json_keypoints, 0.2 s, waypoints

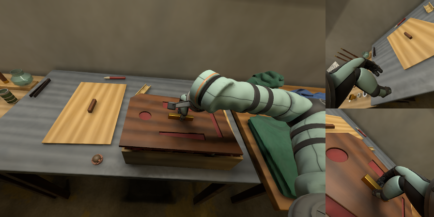R 452 -212 162, -5 10 -99, 94 -32 -8, 9, tips 12 28 104, 17 49 105, 3 50 106. L 517 359 172, -1 -1 -100, -100 -1 1, 42, tips 12 -12 105, 18 -67 105, 3 -67 105. Base. Head -19 35. Camera 192 -29 524, 63 -27 -73, -32 -95 7
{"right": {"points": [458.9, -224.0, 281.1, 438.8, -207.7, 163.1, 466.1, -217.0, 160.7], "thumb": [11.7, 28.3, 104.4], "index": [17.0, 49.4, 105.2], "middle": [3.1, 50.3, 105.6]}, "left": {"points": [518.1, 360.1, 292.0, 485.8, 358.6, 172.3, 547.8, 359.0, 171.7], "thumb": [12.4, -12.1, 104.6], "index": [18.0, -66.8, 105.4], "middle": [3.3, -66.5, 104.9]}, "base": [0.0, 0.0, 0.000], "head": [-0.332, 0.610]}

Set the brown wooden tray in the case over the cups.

{"right": {"points": [458.4, -224.3, 276.0, 442.1, -208.8, 157.7, 461.0, -215.0, 156.0], "thumb": [13.0, 46.0, 97.6], "index": [16.8, 37.9, 100.7], "middle": [4.0, 43.6, 102.4]}, "left": {"points": [517.9, 360.6, 292.1, 485.6, 359.0, 172.4, 547.5, 359.2, 171.8], "thumb": [12.2, -11.8, 104.6], "index": [18.0, -66.1, 105.2], "middle": [3.3, -66.8, 104.7]}, "head": [-0.331, 0.610]}
